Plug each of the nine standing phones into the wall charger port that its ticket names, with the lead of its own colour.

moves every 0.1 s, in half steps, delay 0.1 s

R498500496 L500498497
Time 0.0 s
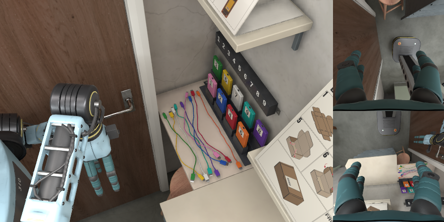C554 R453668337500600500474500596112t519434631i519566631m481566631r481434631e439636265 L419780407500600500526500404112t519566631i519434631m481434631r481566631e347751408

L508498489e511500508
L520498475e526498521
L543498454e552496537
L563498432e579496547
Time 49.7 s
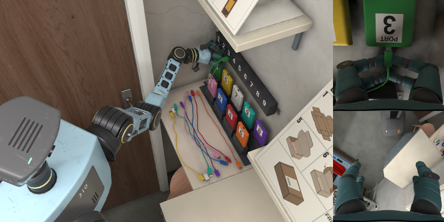C554 R468671278500600500549500587112t519434631i519566631m481566631r481434631e408639237 L545754513591526534465501594006t519511607i519489608m481496606r481505606e466743423

L500520503
hold
hold
hold
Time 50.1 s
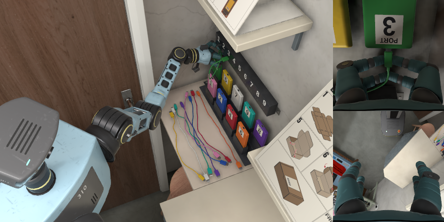C554 R467671278500600500549500587112t519434631i519566631m481566631r481434631e408639237 L545755513590526534465501594006t519511607i519489608m481496607r481505606e466742424

hold
hold
L497516500
L497518500
L499522502
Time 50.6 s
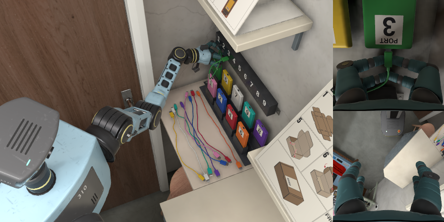C554 R467671278500600500549500587112t519434631i519566631m481566631r481434631e408639237 L545755513590526534465501594006t519511607i519489608m481496607r481505606e466742424

hold
hold
hold
hold
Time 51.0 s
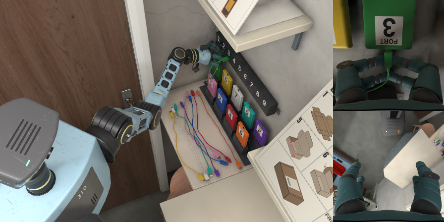C554 R467671277500600500549500587112t519434631i519566631m481566631r481434631e408639237 L545755513590526534465501594006t519511607i519489608m481496607r481505606e466742424

L499520502
L497522500
L497524500
L499526502
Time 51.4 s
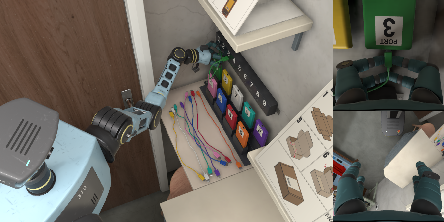C554 R467671277500600500549500587112t519434631i519566631m481566631r481434631e408639237 L545755513590526534465501594006t519511607i519489608m481496607r481505606e466742424

hold
hold
hold
hold
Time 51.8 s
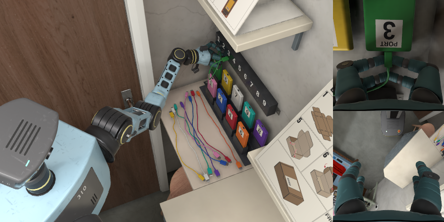C554 R467671277500600500549500587112t519434631i519566631m481566631r481434631e408639237 L545756513590526534465501594006t519511607i519489608m481496607r481505606e466742424

hold
L500508500m500515487r500485487
L498498499t500495498i500511494m500507496r500493496
L498496499t500510506i500492507m500486509r500514509
Lt500524511i500476511m500472510r500529512
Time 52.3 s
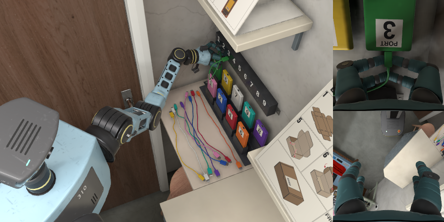C554 R467671278500600500549500587112t519434631i519566631m481566631r481434631e408639237 L545755513590526534465501594006t519511608i519489608m481495607r481505607e466743424

L494496498t500525510i500472511m500469510r500529510
L493494495t500519506i500478506m500467508r500529508
L489496492499494502500t500508502i500490502m500472505r500525505
L483502490499488504500t500502501m500477503r500520503
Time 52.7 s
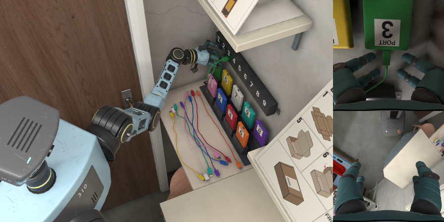C554 R467671278500600499548500587112t519434631i519566631m481566631r481434631e408639237 L543755513591526534465502594056t519536619i519464620m481470617r481530617e465744423

L479516488498484506500m500484501r500509501
L476530485498484506500m500487500r500499500
L471546482498482506500m500491499r500496499
L466560478497480508500i500501500m500493498
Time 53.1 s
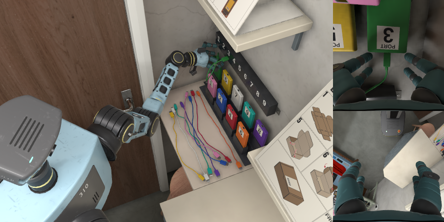C554 R468671279500600499549501587112t519434631i519566631m481566631r481434631e408639237 L541757511587529540458501591061t519538620i519462620m481456622r481542621e463747419

L453574469495476511500i500501500m500495498e485540435
L443574459496472512500m500499497e483548417
L435550443496470512500m500503498e482548398
L428536429497470510500m500504498e479544389
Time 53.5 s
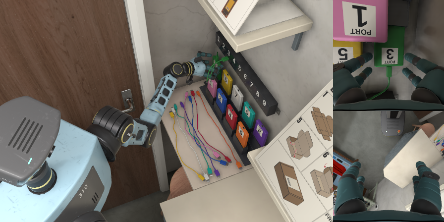C554 R468671278500600499549501587112t519434631i519566631m481566631r481434631e408639237 L535767507580534550447501585061t519538620i519462620m481456622r481539620e460753410

L441520438497478508500m500503499e484530412
hold
Lm500502500
hold
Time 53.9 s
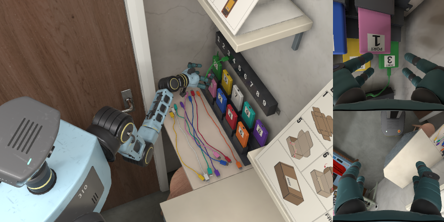C554 R467671277500600500549500587112t519434631i519566631m481566631r481434631e408639237 L525771498571538559436500577059t519538620i519463620m481461620r481539620e458759395

hold
hold
hold
hold
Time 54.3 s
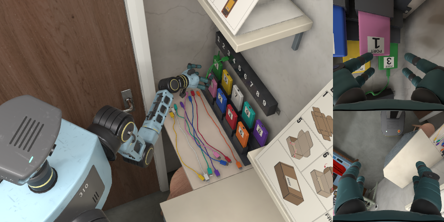C554 R468671279500600499549501587112t519434631i519566631m481566631r481434631e408639237 L525772498570539560436500576060t519538620i519462620m481462620r481539620e458759395

hold
L481500492500490500500t500490493i500509492m500510492r500490492
L466500483500480500500t500487489i500512489m500513489r500487489
L450498474500470500500i500511490r500489490
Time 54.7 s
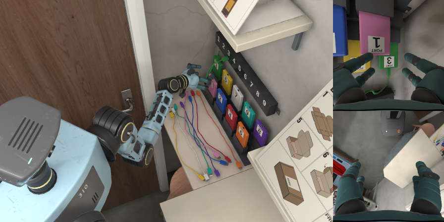C554 R468671278500600500549500587112t519434631i519566631m481566631r481434631e408639237 L524772498570539560435499576055t519536619i519464619m481464619r481536619e458759394

L443498469501464498500t500491495i500509494m500509494r500491494
L448498473501466498500t500499500i500502500m500502500r500498500
L457498477500472500500t500496498i500506497m500506497r500494497
L472498487t500496499i500505499m500505499r500495499
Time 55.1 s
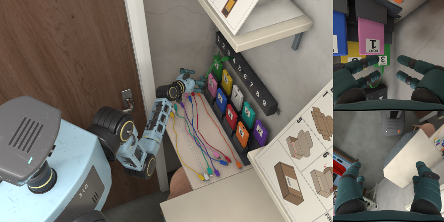C554 R468671278500600500549501587112t519434631i519566631m481566631r481434631e408639237 L516772494559538571423499564031t519523610i519476610m481476610r481524610e460761383

Lt500494496i500509495m500509495r500491495
L493500500500496500500t500498500i500502500m500502500r500498500
L496500499t500496498i500506497m500507497r500493497
Lt500501502i500498502m500498502r500502502e508498496
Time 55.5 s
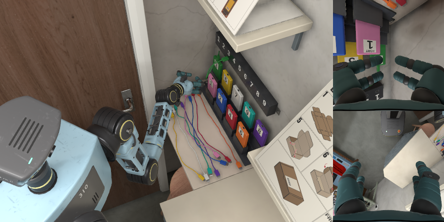C554 R468671278500600500549501587112t519434631i519566631m481566631r481434631e408639237 L513772492553539575418499558019t519518607i519483607m481483607r481517607e462760378

Lr500502502
hold
hold
hold
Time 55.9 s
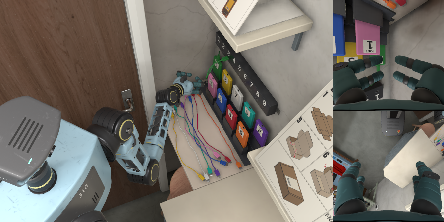C554 R468671278500600500549500587112t519434631i519566631m481566631r481434631e408639237 L513772492553539576418499557021t519519609i519482608m481482609r481518609e463760378

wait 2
L498498499498500496500
L500500497493498493500e499500502
L502504497486496485500e498502503
L503506495478492479500e495502507
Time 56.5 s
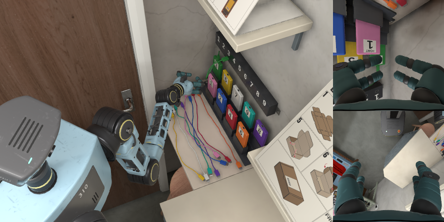C554 R468671278500600500549500587112t519434631i519566631m481566631r481434631e408639237 L513772492553539575418501557022t519519609i519481609m481481609r481519609e463760378

L507508493471490472500e494502508
L509510491463486466500e492502511
L510514490455482460500e491502513
L509516487447478457500e490502515
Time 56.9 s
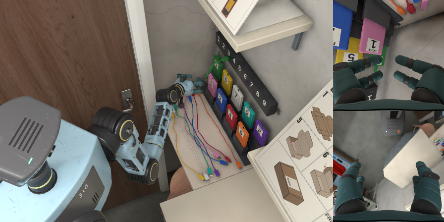C554 R468671278500600500549500587112t519434631i519566631m481566631r481434631e408639237 L514774491555542572417520551022t519519609i519481609m481481609r481519609e462760379

L512518484441474452500e488502516
L510520483433470449500e486502520
L510522480427464448500e483502520
L508524479421458446500e482500522
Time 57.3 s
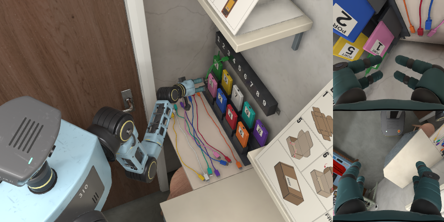C554 R468671278500600500549500587112t519434631i519566631m481566631r481434631e408639237 L516777489557550566421554528022t519519609i519481609m481481609r481519609e461761381

L506526475415452447500e482500522
L504528474412444447500e483500524
L501528471407438451500e481500526
L498530469405432454500e480500528
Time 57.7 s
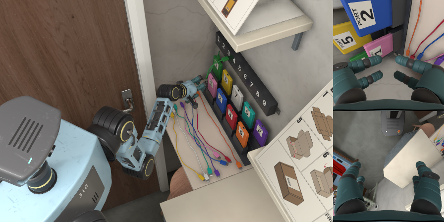C554 R468671278500600500549500587112t519434631i519566631m481566631r481434631e408639237 L518781485558560555440577479022t519519609i519481609m481481609r481519609e458761385

L493530468404426458500e480498528
L490530466405420461500e480498528
L487530466406414467500e480498528
L483530466407408472500e480498528
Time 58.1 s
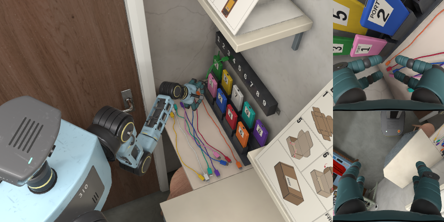C554 R468671278500600500549500587112t519434631i519566631m481566631r481434631e408639237 L518788479554574540484556419022t519519609i519481609m481481609r481519609e454761390

L478530465410404478500e480496528
L476528465414400485500e480496528
L472524467421398490500e480494528
L469522468426398496500e481494526
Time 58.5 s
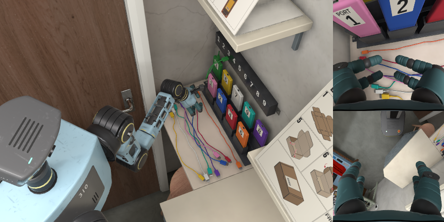C554 R468671278500600500549500587112t519434631i519566631m481566631r481434631e408639237 L515792473547584528530515406022t519519609i519481609m481481609r481519609e452760393

L466520468432398498500e483494524
L465518470439400503500e484494523
L464516472445402508500e484494523
L465514473451406509500e486494522
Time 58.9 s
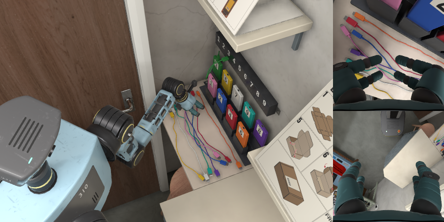C554 R468671278500600500549500587112t519434631i519566631m481566631r481434631e408639237 L510796468535592517576482438022t519519609i519481609m481481609r481519609e449759397

L467512477459412512500e488494521
L468510479465418512500e490494517
L470506481471426513500e491494516
L473504483476434513500e491494513
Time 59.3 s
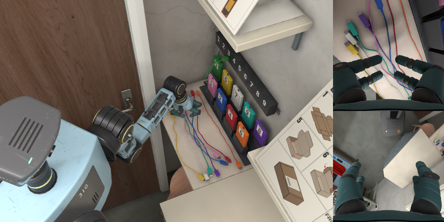C554 R468671278500600500549500587112t519434631i519566631m481566631r481434631e408639237 L504799464523597508597478488022t519519609i519481609m481481609r481519609e447758400

L476504485481444513500e492496511
L478502489485452511500e493496510
L483502490489464509500e494498508
L487500493493474507500e497498505
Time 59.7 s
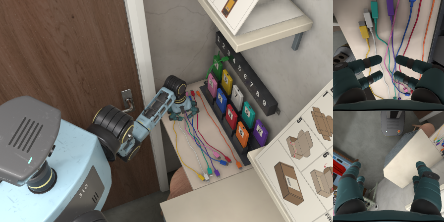C554 R468671278500600500549500587112t519434631i519566631m481566631r481434631e408639237 L500800462514599502596486523022t519519609i519481609m481481609r481519609e445758402

L491500496e498498503
L494498498499492502500e499498502
hold
hold
